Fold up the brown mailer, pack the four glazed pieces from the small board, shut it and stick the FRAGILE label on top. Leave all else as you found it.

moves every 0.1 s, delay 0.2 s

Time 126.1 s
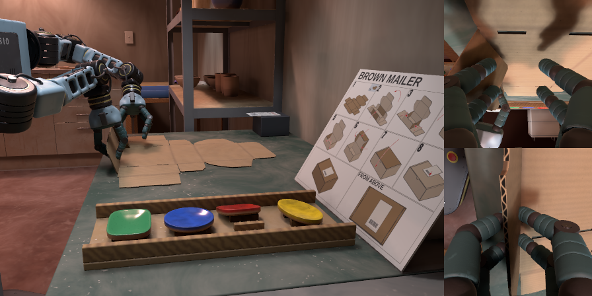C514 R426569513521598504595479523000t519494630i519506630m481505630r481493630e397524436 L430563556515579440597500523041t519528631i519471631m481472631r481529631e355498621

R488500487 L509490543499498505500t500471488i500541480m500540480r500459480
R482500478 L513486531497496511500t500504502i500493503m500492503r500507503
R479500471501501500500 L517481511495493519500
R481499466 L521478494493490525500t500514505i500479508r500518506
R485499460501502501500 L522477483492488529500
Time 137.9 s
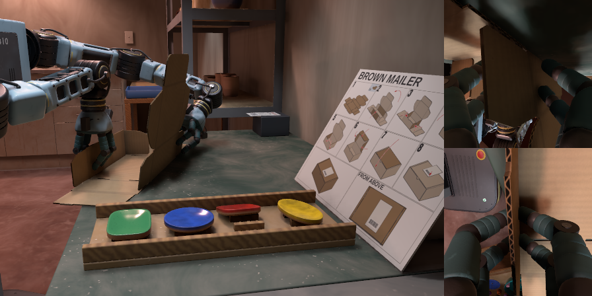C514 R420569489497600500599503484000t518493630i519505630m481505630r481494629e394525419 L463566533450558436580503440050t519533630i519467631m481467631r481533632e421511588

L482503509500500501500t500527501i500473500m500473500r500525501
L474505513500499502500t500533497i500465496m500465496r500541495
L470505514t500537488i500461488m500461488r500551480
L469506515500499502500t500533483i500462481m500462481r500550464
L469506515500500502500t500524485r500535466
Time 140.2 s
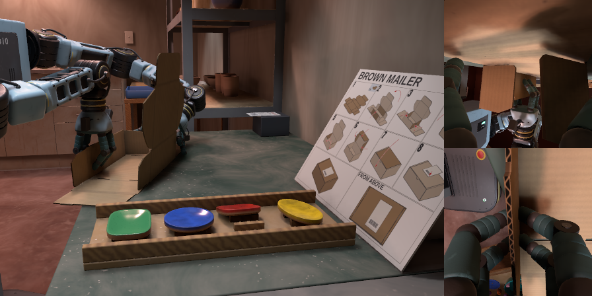C514 R420569489497600500599503484000t518493630i519505630m481505630r481494629e394525419 L449569540449556435581505441112t519595613i519434631m481407614r481596611e411510601

Li500507501
Li500507501
Li500506500
Li500506500
Li500506500
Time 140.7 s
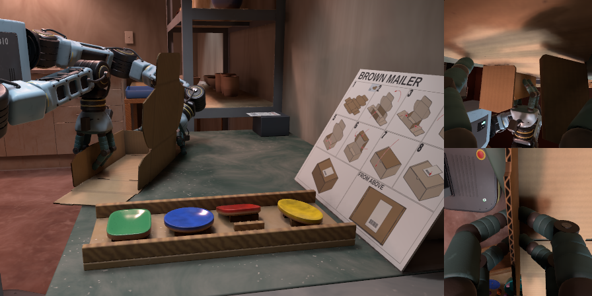C514 R420569489497600500599503484000t518493630i519505630m481505630r481494629e394525419 L449569540449556435581505441112t519595613i519444633m481407614r481596611e411510601

Li500506500
L497500497501495500500i500506499
L495500493501488500500i500506499
L492500490501482500500i500506499
L491500488501479500500i500506499
L492500487501478500500i500504499
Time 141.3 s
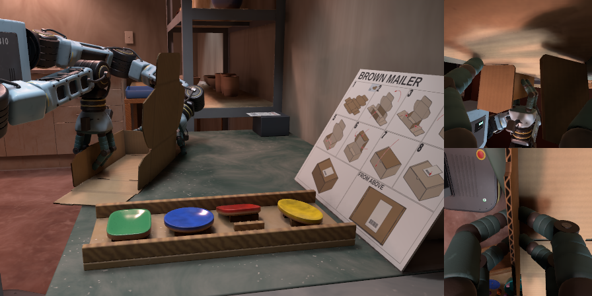C514 R420569489497600500599503484000t518493630i519505630m481505630r481494629e394525419 L449569539452556433583506445112t519595613i519454632m481407614r481596611e409510603

L492500486501477500500
L492500487501479500500
L492500488501480500500
L494502491501486500500
L495504493
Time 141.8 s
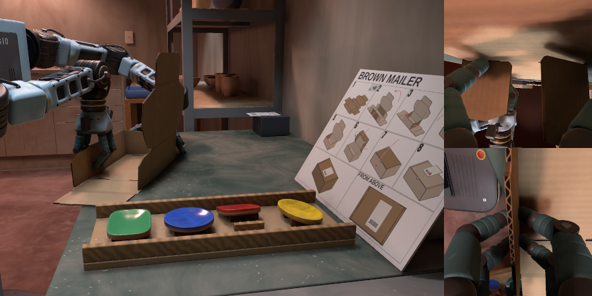C514 R420569489497600500599503484000t518493630i519505630m481505630r481494629e394525419 L446569534473558423595506471112t519595613i519460631m481407614r481597611e400507610

L497505495
L497506496
hold
L498506497
L498506497i500498501
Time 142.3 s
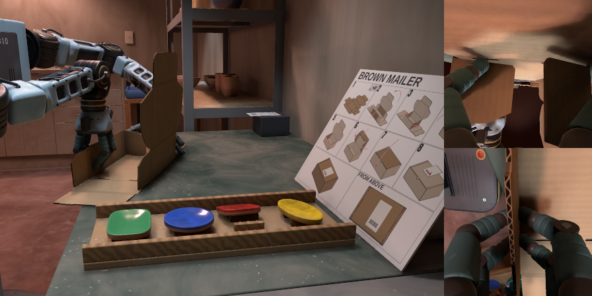C514 R420569489497600500599503484000t518493630i519505630m481505630r481494629e394525419 L445570532482558421598507483112t519595613i519460631m481407614r481597610e396506613

hold
Li500497502
hold
Rt500525484i500464471m500463470r500534473
R500505501t500511494i500483490m500482490r500516491 L498506497500499498500
R500502501t500499500i500501500m500501500r500499500
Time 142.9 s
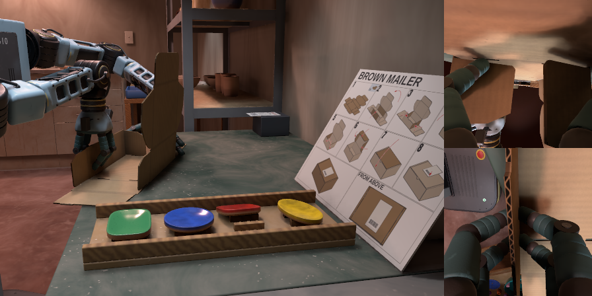C514 R420569489497600500599503484000t518493630i519505630m481505630r481494629e394525419 L445570532481558421598508483112t519595613i519461631m481407614r481598609e397506612

R499501501t500497500i500503500m500503500r500497500
R499500501t500496500i500505500m500504500r500496500
R499500500t500486501i500517500m500517500r500485501
Rt501482501i500519500m500520500r500482501
Rt501488501i500514500m500514500r500487501
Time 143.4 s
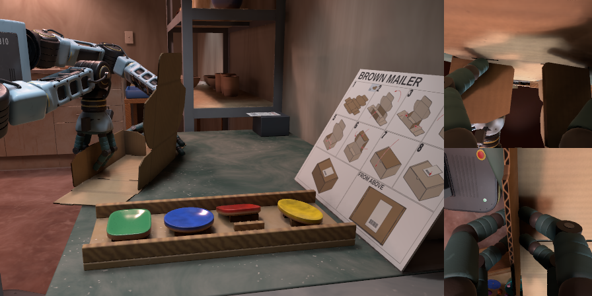C514 R420569489497600500599503483003t518489630i519508630m481509631r481490630e394525419 L445570532481558421598508483112t519595613i519460631m481407614r481598609e397506613

Ri500507500
hold
hold
R501496484511500498500t500491500i500510500m500510500r500490500
R503492467522499495500t500479500i500522500m500521500r500478500
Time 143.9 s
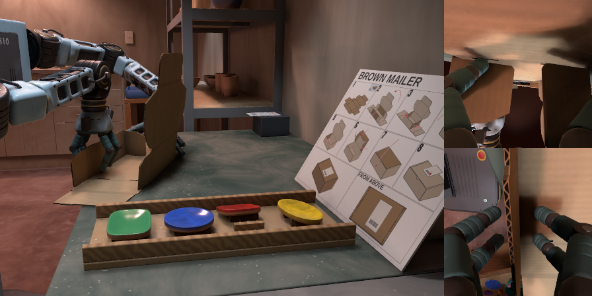C514 R420569489496600500599504483035t519474631i519526631m481526631r481475631e394525419 L445570532481558421598508483112t519595613i519460631m481406613r481598609e397506613

R505490451531499493500t500469500i500532500m500532500r500468500
R505492442535499492500t500468498i500537497m500537497r500463497
R507496436535499492500t500463489i500539489m500539489r500461489
R510500432534499493500t500463482i500539481m500539481r500461481 Li500501500m500501501
R515503431531500493500t500473484 Li500501499
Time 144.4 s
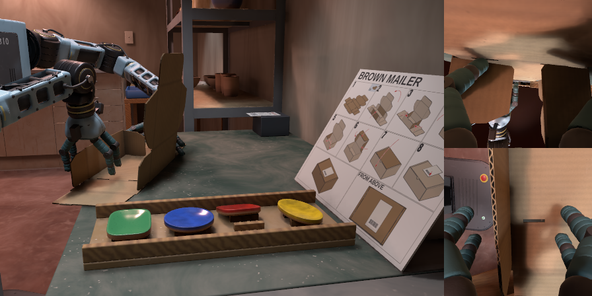C514 R421566476502595532599503485106t519438631i519561631m481561631r481439631e381529399 L445570532481558421598508483112t519595613i519460631m481406613r481598609e397506613

R521505436527500493500r500484489
R529504457519500495500 Li500501500m500501501
R534503483 L498505498i500502501
R529501510 Li500502502
R520500526502501499500e524505515
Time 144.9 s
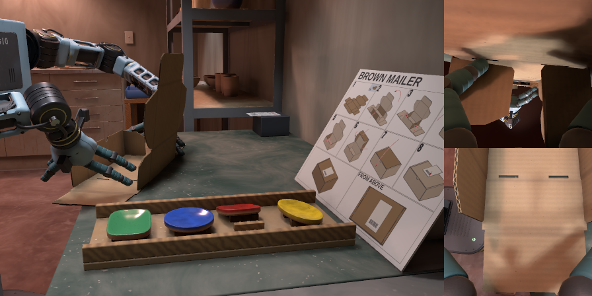C514 R429567454508576564599500487112t519406613i519592615m481594613r481406613e357530382 L445570532482558421598508483112t519595613i519460630m481406613r481598609e396506613

R510500526
Ri500503498
Rt499500500
Rt499501501i500502498 Li500500501
R499500502
